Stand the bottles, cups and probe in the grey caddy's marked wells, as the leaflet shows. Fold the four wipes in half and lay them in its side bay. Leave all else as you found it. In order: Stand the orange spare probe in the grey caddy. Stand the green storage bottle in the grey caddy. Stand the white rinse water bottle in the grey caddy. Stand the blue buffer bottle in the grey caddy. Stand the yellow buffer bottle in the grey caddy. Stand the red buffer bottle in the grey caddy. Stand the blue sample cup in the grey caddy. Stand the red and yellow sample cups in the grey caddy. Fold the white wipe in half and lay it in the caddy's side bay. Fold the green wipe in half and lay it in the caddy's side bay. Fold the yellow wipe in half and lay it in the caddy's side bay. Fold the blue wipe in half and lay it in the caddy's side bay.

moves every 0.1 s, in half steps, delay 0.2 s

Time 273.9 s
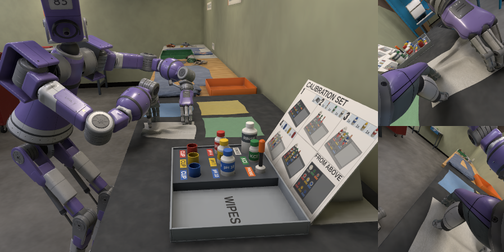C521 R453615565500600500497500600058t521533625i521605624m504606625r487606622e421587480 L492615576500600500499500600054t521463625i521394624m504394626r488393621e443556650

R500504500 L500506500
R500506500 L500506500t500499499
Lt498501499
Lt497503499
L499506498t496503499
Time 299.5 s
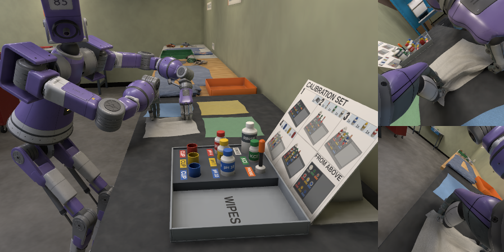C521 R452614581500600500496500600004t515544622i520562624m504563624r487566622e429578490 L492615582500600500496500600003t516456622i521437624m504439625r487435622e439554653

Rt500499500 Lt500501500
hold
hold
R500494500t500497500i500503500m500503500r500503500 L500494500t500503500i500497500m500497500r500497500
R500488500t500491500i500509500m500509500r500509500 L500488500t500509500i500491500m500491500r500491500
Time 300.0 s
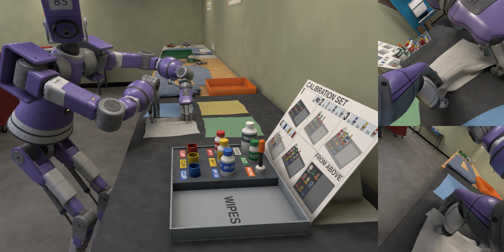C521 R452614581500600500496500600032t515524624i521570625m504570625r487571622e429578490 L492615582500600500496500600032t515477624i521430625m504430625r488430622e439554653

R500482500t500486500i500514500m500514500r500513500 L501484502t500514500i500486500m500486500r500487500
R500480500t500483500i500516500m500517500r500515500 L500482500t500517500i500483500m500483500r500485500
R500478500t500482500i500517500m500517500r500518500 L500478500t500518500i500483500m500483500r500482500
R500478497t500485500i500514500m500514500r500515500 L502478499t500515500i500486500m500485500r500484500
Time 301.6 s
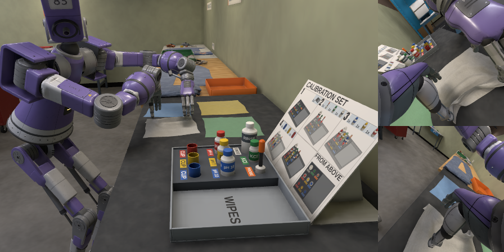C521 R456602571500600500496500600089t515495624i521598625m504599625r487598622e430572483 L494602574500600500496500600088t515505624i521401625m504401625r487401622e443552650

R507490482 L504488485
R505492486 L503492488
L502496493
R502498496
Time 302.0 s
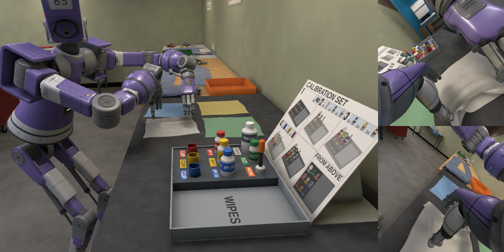C521 R457600567500600500496500600089t515495624i521598625m504599625r487598622e429571480 L495600571500600500496500600088t515505624i521401625m504401625r487401622e446552648

hold
L500500500
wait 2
R500506497500498500500t500495499i500505499m500506500r500506499 L503506500498498501500t500495500i500505500m500505500r500504500
R500512490497494500500t500493499i500507499m500508500r500508499 L507514500496494501500r500509500
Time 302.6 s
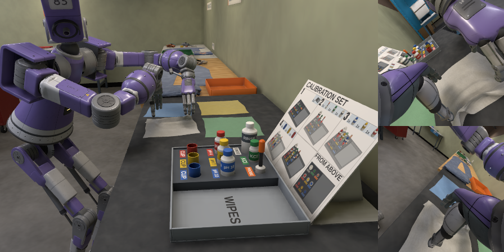C521 R458600566500600500496500600089t515495624i521598625m504599625r487598622e429571479 L495600570500600500496500600088t515505624i521401625m504401625r487401622e446552647

R500524483494490499500 L513526501494490499500t500495500i500504500m500505500r500504500
R501532477492488499500 L516534501492486499500t500496500i500504500m500505500r500504500
R499536476492486499500i500501500 L517538503493486500500t500495500m500502500r500502500
R499534478493486500500 L516534501493488500500t501481500i500511501m500506500
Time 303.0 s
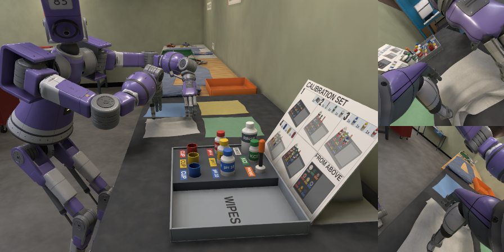C521 R458603564501600498491502600096t515488623i521605624m504606625r487606621e429572479 L497603570500600497491503600078t515499624i521407625m504407625r488407622e446553647

R499530486 L510530500494492499500t500498500i500501500m500501500
R500528493 L504528499t500503500m500501500
R500524497 L501524502i500496499
R499524498 L500522500
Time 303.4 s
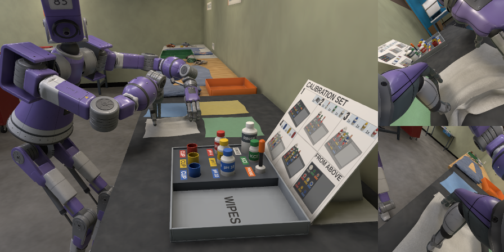C521 R458609560501600494484506598096t515488623i521605624m504606625r487606621e428573478 L500610570501600493484507598063t515489625i521413626m504411625r488409622e445556648

R500518500 L500516500
R500512500 L500512500
R500510500 L500510500
R502510499 L500510497
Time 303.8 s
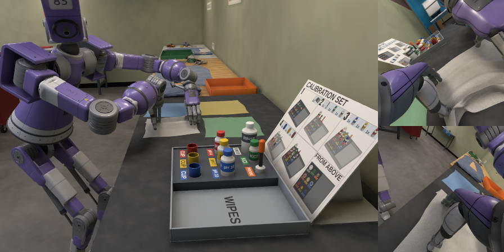C521 R458614559501600494484506599096t515488623i521605624m504606625r487606621e427576477 L500614570501600493484507598070t515495625i521410625m504411625r488409622e445557647

R501506494 L501506494
R501502492 L502504489
R502502489 L503504488
R502502486 L502502486
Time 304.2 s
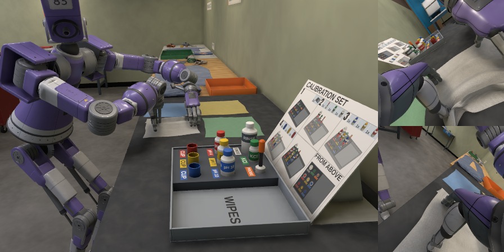C521 R458615559501600494484506598096t515488623i521605624m504608625r487606621e426576477 L500615570501600493484507598072t515497625i521410625m504411625r488409622e445558647

R504502485497500500500m500498501 L502502486t500495500
R502502486m500497501 L501502484t500494500
R503502488m500495501 L502502486
R502502486 L502502486t501494500
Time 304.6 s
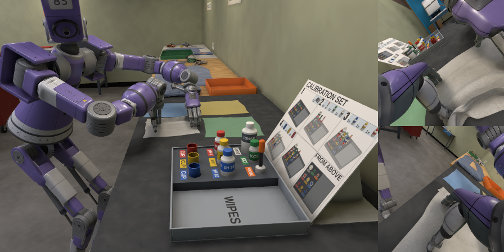C521 R458615556501600493484507598096t515488623i521605624m504610625r487606621e425577476 L500615567501600493484507598074t515499624i521410625m504411625r488409622e446559645

R504502485m500494501 L502502486e508498491
R502502486m500494501 L502502486t501494500e508496491
R503502488m500493501 L502502489t501494501
R503502490 L501502492
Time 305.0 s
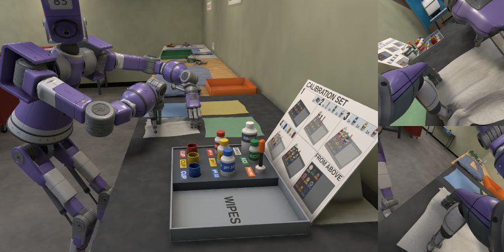C521 R459615554502600493484507598096t515488623i521605624m504609625r487606621e425576474 L501615565501600493484507598072t515497624i521410625m504411625r488409622e448559644

Rm501494501 L501502494
R502502496m501494501 L501502494
R500502497
hold
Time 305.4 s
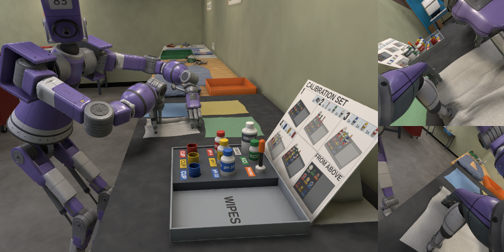C521 R459615552501600493484507598096t515488623i521605625m504607625r487606621e424576473 L501615563501600493484507598071t515496624i521410625m504411625r488409622e448558643

hold
hold
Rm500496502
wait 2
R500504497 Lt500496500
hold
Rt500503501i500499500m500497500r500498500 Li500501500m500501500
R502504499500500500500t500510502i500495501m500495500r500494500 L500502500501500502500t500494500i500506500m500505500r500504500
R500502500503500500500t500509501m500495499r500494500 L499500498504500502500
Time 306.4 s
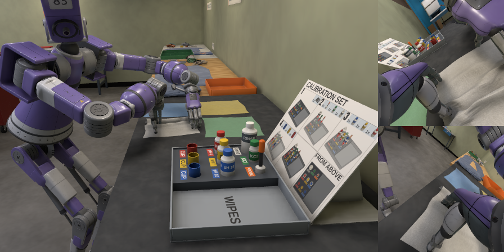C521 R459615552502600494484507598096t515488623i521605625m504606626r487606621e424576472 L501615563501600493484507598070t515496624i521410625m504411625r488409622e449558642

R501500502504500502500i500499500r500494500 L500498500506500501500i500506500m500505500r500504500
R499500506506500501500t500503500i500502499m500495500r500494500 L500498503506500501500t500495500i500506500m500505500r500504500
R499500508506500501500t500504500i500503498m500495500r500494500 L500500507506500501500t500496500i500505500m500505500r500504500
R499500508506500501500t500505500i500504498m500495500r500494500 L499500508506500501500t500496500i500505500m500505500r500505500
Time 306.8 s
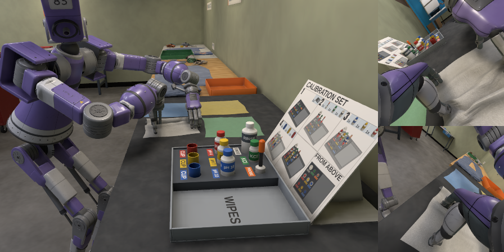C521 R459615552501600495484505599087t515497625i521597627m504602625r487600621e424577472 L501615563500600495484505599061t515491624i521416625m504415625r488413622e449558642

R499500508506500501500t500504500i500504498m500495500r500494500 L500500507504500499500t500496500i500505500m500505500r500505500
R499502508t500504500i500509498m500495500r500494500 L500500507t500496500i500505500m500505500r500505500
R499500508t500505500m500495500r500494500 L499500508t500496500i500505500m500505500r500505500
R499500508m500495500r500494501 L499500508t500496500i500505500m500505500r500505500
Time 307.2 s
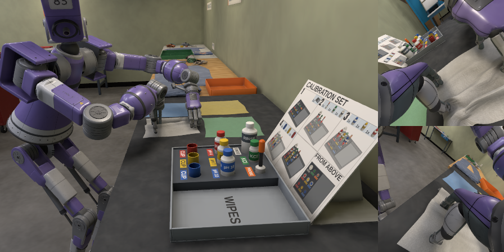C521 R459615554500600500484500599078t515502624i521595627m504596625r487592621e423578472 L501615564500600499484501599049t515486624i521423625m504422625r488419622e449557642

R499500508t500504500m500495500r500494501 L499500508t500496500i500505500m500505500r500506500
R499500508t500504500m500495500r500495500 L499500508t500496500i500504500m500505500r500506500
R499500508t500504500m500495500r500495500e505494504 L499500508t500496500i500504500m500505500r500506500
R499500508t500504500m500495500r500495500 L499500508t500496500i500504500m500505500r500506500
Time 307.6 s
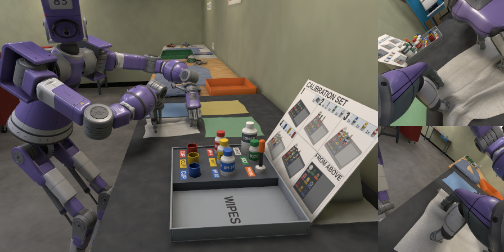C521 R458615556500600500484500599073t515507624i521602626m504589625r487584622e423578473 L501615566500600499484501599038t515481624i521429625m504428625r488425622e449557643

R499500508t500504500m500495500r500495500 L499500508t500496500i500504500m500505500r500506500
R499500508m500495500r500495500 L499500508t500495500i500505500m500505500r500506500
R499500508t500503500m500495500r500495500 L499500508t500495500i500505500m500505500r500506500
R499500508t500503500m500495500r500495500 L499500508t500495500i500505500m500505500r500506500
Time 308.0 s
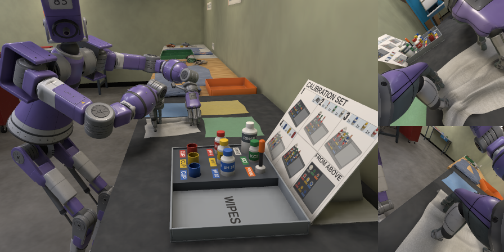C521 R458615557500600500484500599067t515511624i521602625m504584625r487579622e424578474 L500615568500600499484501599029t515477624i521433625m504433625r488432622e448557644

R498500507t500503500m500495500r500495500 L500500507t500495500i500505500m500505500r500506499
R498500507t500503500m500495500r500495500 L500500507t500495500i500505500m500505500r500506499
R499500508t500503500m500495500r500495500 L499502506t500495500i500505500m500505500r500506500
R500500510t500503500m500495500r500495500 Lt500495500i500505500m500505500
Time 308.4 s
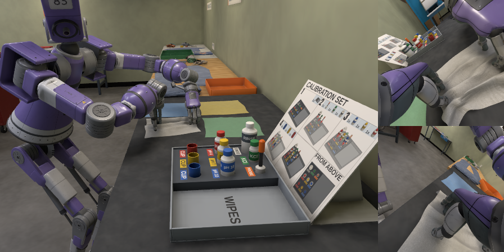C521 R458615559500600500484500599060t515515624i521602625m504578625r487573622e425578475 L500615569500600499484501599017t515472625i521439625m504439625r488439622e447557645

R499500508t500503500m500495500r500495500 Lt500495500i500505500m500505500r500505500
R499500508t500503500m500495500r500495500 Lt499495500i500505500m500505500r500506500
R499500508t500503500m500495500r500495500 Lt499494500i500506500m500505500
R499500508t500504500m500495500r500495500 Lt500493499i500506498m500506499r500505500
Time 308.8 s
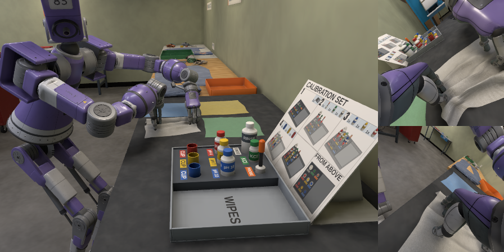C521 R458615561500600500484500599053t515518624i521602625m504570625r487566622e425578477 L500615570500600499484501599004t516465625i521446626m504446626r488446622e447557645

R498500507m500495500r500495500 L500502500t500491499
Rt500504500m500495500r500495500 Lt501485495i499508497m500505497
R500502500t500504500m500495500r500494500 Lt503468487i498515493m501510495
Rt500504500m500495500r500494500 Lt505455475i497524487m501514491
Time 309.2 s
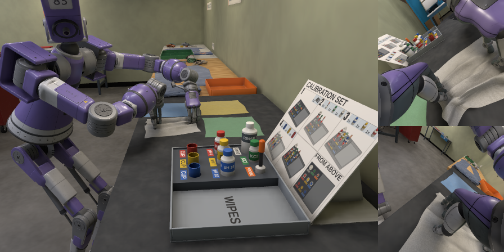C521 R457615562500600500484500599046t515522625i521602625m504564625r487559622e425578478 L500615570500600499484501599000t515465626i521451625m504450627r488453622e447557645

Rt500504500m499495500r500494500 Lt506453473i497526486m501515491
Rt500504500m499495500r500494500 Li495526486
Rt500504500m500495500r500495500
R500502500t500504500m500495500
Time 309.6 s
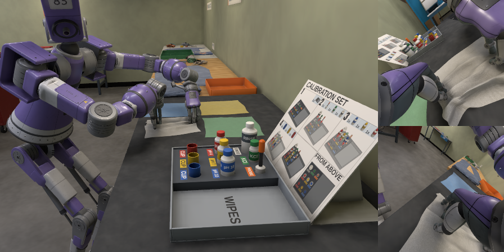C521 R457616562500600500484500599039t515526625i521602625m504559625r487553622e425578478 L500615570500600499484501599000t516463626i522450625m505450626r488453622e447557645

Rt500504500m500495500 Lt506453473m502515492
Rt500504500m500495500
Rt500504500m500494500 Li496527485
Rt500505500
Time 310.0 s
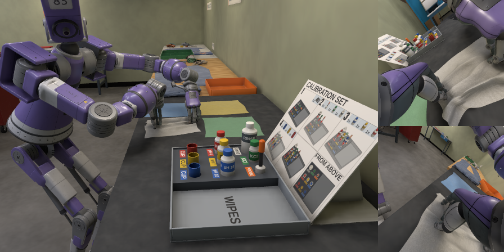C521 R457616562500600500484500599030t515532625i521602625m504552626r487547622e425578478 L500615570500600499484501599000t516463626i522451625m503450626r488453622e447557645

Rt499505500 Lt505452473
Rt500505500
Rt500506499
Rt500506499
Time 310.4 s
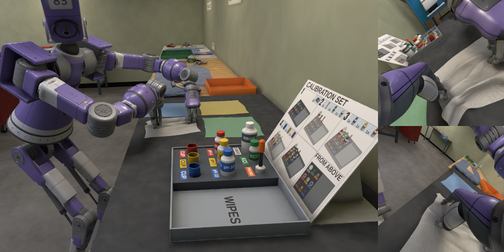C521 R457616562500600500484500599023t515536625i521602625m504547626r487547622e425578478 L500615570500600499484501599000t516463626i521451625m503452626r488453622e447557645

Rt500508499 Lt505459474
hold
Ri500501500r499507500
Rt502521491i500490502m501493495r500522500
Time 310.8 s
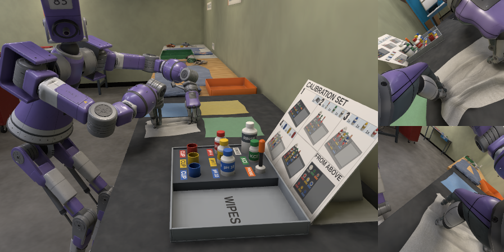C521 R457616562500600500484500599021t515539625i521602625m503548627r487547622e425578478 L500615570500600499484501599000t516457625i522449626m503455624r488453622e447557645

R501498502t504535481i500480504m502488493 L498502501
R501492502t505541474i499475503m502485491 L498496501
R500486500t502526481i499482501 L501490502
R500482500t501506496i500490500m501496497 L501484502
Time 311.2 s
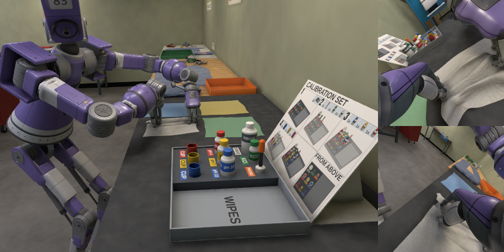C521 R457616562500600500484500599000t518554620i521593628m503547625r487565622e425578478 L500615570500600499484501599000t516457624i522449626m503455624r488453622e447557645

R500480500t500503498 L500480500
R500480500t496474516i501515497m499511507r500494500 L500480500
R500480500 L500480500
R500480500t497478512i500514497r500494500 L500480500
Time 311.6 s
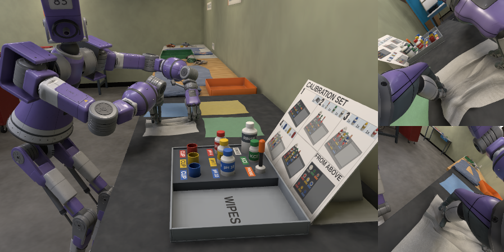C521 R457613562500600500484500599000t519572609i521582629m505535618r487569622e426577478 L500613570500600500484500599000t516457624i522449626m503455624r488453622e446556646

R500482500i500502499r500494499 L500482500
R500486500t498496501i500498499r500494500 L502486499
Rt498495501i500497500m500506501r500494500
Rt498493501i500497500r500495500 L500498500
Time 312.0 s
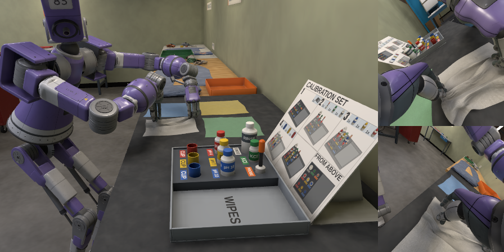C521 R457608562500600500484500599004t517550624i521596626m504544624r487562622e427575478 L500608570500600499484501599000t516457624i522449626m503455624r488453622e446555646

Ri500496500r500494500
R500500500r500495500 L500500500
Ri500497500
Ri500496500
